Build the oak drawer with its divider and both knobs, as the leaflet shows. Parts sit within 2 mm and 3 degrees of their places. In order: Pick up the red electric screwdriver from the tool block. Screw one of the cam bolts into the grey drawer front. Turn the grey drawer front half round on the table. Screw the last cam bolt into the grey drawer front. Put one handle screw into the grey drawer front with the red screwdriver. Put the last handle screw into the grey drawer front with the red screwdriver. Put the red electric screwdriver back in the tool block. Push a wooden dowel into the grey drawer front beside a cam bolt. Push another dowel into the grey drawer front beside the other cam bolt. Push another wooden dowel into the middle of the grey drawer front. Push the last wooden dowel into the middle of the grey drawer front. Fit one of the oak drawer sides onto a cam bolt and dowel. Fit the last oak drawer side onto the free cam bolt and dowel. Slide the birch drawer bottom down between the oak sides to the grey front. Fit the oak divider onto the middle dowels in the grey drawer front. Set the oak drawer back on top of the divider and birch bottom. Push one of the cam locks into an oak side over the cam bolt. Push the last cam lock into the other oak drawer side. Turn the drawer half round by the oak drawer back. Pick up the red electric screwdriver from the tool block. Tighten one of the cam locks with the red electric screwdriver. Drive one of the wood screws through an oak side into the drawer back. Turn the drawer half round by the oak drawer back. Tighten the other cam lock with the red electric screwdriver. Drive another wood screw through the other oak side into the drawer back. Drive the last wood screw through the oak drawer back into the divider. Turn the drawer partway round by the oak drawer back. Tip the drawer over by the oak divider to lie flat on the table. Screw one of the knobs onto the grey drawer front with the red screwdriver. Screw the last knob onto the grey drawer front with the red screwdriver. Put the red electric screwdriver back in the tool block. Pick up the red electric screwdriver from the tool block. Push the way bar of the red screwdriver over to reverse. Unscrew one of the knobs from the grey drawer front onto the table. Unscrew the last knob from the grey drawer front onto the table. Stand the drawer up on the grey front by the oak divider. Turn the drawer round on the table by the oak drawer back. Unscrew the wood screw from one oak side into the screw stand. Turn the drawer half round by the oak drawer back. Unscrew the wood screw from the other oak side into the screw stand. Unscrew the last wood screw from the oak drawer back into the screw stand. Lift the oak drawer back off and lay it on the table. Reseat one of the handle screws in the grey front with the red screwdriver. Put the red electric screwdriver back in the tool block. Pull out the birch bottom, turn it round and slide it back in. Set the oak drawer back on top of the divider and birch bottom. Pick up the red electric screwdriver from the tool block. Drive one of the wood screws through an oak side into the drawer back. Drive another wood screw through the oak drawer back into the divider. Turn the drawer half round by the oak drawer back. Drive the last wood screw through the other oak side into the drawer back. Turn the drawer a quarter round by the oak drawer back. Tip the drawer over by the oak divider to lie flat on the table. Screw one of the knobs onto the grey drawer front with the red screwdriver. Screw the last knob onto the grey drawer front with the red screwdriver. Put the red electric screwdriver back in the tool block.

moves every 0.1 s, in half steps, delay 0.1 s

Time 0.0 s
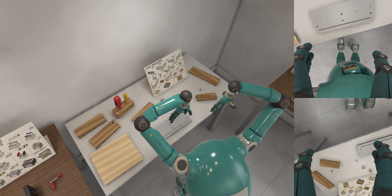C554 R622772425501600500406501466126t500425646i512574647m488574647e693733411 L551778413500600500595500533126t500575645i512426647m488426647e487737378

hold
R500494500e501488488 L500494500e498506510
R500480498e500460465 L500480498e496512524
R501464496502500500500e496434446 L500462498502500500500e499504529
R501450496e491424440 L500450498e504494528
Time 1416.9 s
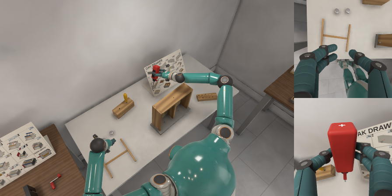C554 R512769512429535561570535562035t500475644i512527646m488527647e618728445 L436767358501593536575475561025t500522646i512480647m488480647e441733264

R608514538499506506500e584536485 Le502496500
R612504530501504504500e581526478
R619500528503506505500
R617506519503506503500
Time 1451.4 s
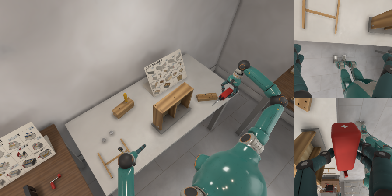C554 R637771459476595478566500425035t500477643i512529647m488529648e694738414 L473771343506591540573468560126t500592635i512410636m488409636e480732247

R494510525522478501500
R491516539532468503500e499508504
R488522551538460505500e498516508
R487524556540454503500e498518508
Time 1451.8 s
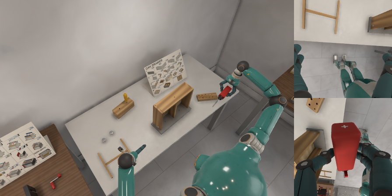C554 R636773463477596487574509434035t500477643i512529647m488529648e694740415 L473771343506591541573468560126t500592635i512410636m488409636e480732247

R486524558538452503500e499516506
R488526559536452502500e499518506
R489526557537452500500t500540475i500462484m500462484e501518502
R489528557539452501500e504520501
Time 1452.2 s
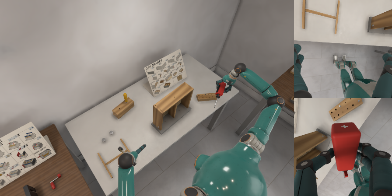C554 R634779475476597507591525467035t500477643i512529647m488529648e694744416 L473771343506591541573468560126t500592635i512410636m488409636e480732246

R489524555541454501500e507514497
R490524553543456502500e512508491
R490524551547460503500e519496482
R492522550551464504500e524492475
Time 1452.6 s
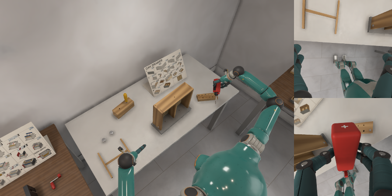C554 R631786490468591527595529514035t500477643i512529647m488529648e695747416 L473771343506591541573468560126t500592635i512410636m488409636e480732247

R492522543552470506500e525516479
R491518539552474506500e526550484
R494520536553480508500e531568481
R496518534557484509500e530574476
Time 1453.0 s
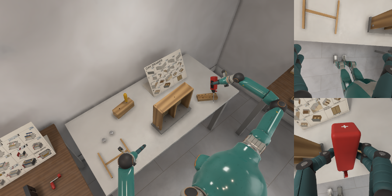C554 R628791500457575550587520545035t500477643i512529647m488529648e700752412 L473771343506591541573468560126t500592635i512410636m488409636e480732246

R498518528559486512500e527578473
R494518525557488511500e518584475
R493506519547492511500e509574479
R495510511531496507500e501556488
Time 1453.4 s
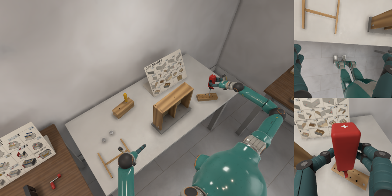C554 R627794508446545571580503560035t500477643i512529647m488529648e705768407 L473771343506591541573468560126t500592635i512410636m488409636e480732247

R496504507518498504500
hold
hold
hold
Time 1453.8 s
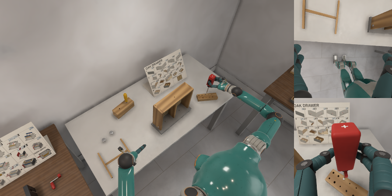C554 R626795510443532575579497561035t500477643i512529647m488529648e705776406 L473771343506591541573468560126t500592635i512410636m488409636e480732247

hold
hold
hold
R502496500
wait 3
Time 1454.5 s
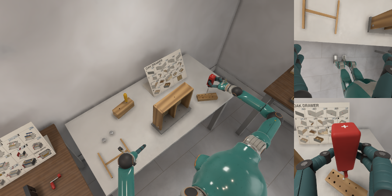C554 R627795510443532575579497561035t500477643i512529647m488529648e705776406 L473771343506591541573468560126t500592635i512410636m488409636e480732247

R496506499
R492514498
R492520500
R492516500
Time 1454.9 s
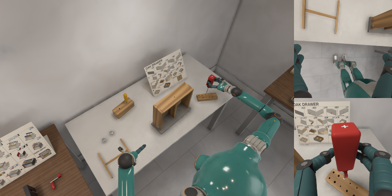C554 R626796510443532575579497561035t500477643i512529647m488529648e705777406 L473771343506591541573468560126t500592635i512410636m488409636e480732247

R496510501
R498502500
hold
hold
hold
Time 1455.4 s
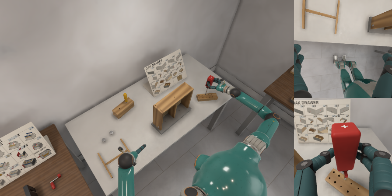C554 R625799510443532575579497561035t500477643i512529647m488529648e704780406 L473771343506591541573468560126t500592635i512410636m488409636e480732247

R502500500
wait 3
R500500500t500541474
R500504500
R500508498
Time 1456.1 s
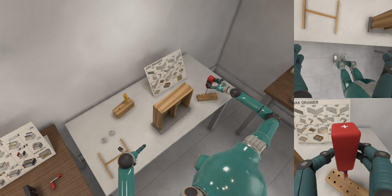C554 R625799510443532575579497561035t500477643i512529647m488529648e704780406 L473771343506591541573468560126t500592635i512410636m488409636e480732247

R500510498
R500510498
R500510500
hold
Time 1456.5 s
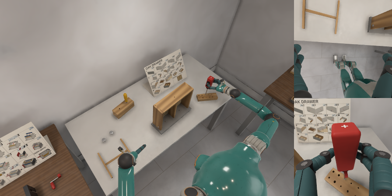C554 R625801510443531576579497561034t500477643i512529647m488529648e704781406 L473771343506591541573468560126t500592635i512410636m488409636e480732247

R502510500
hold
hold
R502504500
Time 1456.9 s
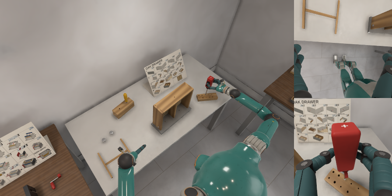C554 R625801510442531576579496561034t500477643i512529647m488529648e703781406 L473771343506591541573468560126t500592635i512410636m488409636e480732247

R502494500
R502474500
R500454500
R498444500
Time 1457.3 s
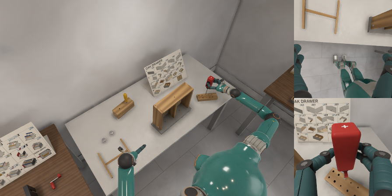C554 R625799510443532575579497561034t500477643i512529647m488529648e704779406 L473771343506591540573468560126t500592635i512410636m488409636e480732247

R499450498
R500460500
R500476500
R500488500
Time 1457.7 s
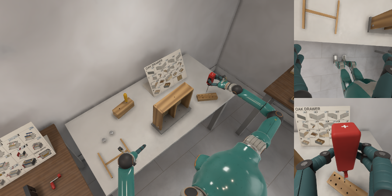C554 R625789510443532575579497561034t500477643i512529647m488529648e705773407 L473771343506591541573468560126t500592635i512410636m488409636e480732246

R500494500
hold
hold
hold
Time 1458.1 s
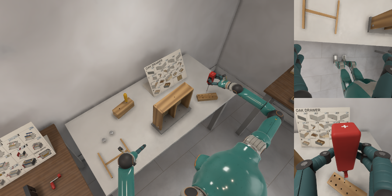C554 R625788510443532575579497561034t500477643i512529647m488529648e705772407 L473771343506591541573468560126t500592635i512410636m488409636e480732247

Lt500498501i500502501m500502501
Lt500492505i500507505m500507505
Lt500487509i500513509m500513509
Lt500486509i500514509m500514509
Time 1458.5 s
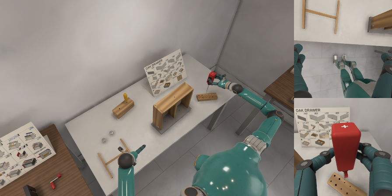C554 R625788510443532575579497561034t500477643i512529647m488529648e705772407 L473771343506591541573468560126t500588637i512413639m488413639e480732247

Lm500511506
Lt500494503i500506503
hold
Lm500501501
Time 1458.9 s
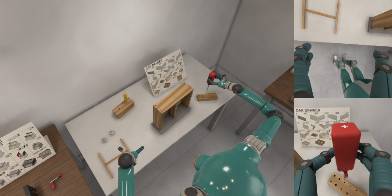C554 R625788510443532575579497561034t500477643i512529647m488529648e705772407 L473771343506591541573468560126t500575645i512425646m488425646e480732247

B501500500
B509496500
B522489500
B536483499
B544479499
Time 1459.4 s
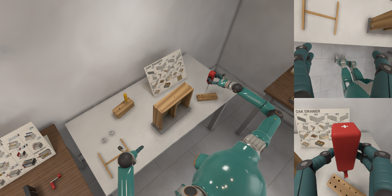C554 R624786513443531576579497561034t500477643i512529647m488529648e704772411 L472771346506591541573468560126t500575645i512425646m488426647e479732251

B545479499
B539482500
B527487500
B511495500
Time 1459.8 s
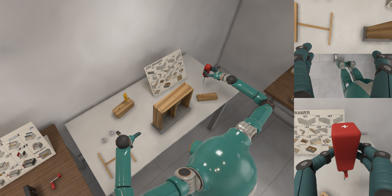C554 R620788535443532575579497561034t500477643i512529647m488529648e700772431 L468771368506591540573469560126t500575645i512425646m488426647e475732271

hold
hold
hold
Rt500541473m500462485
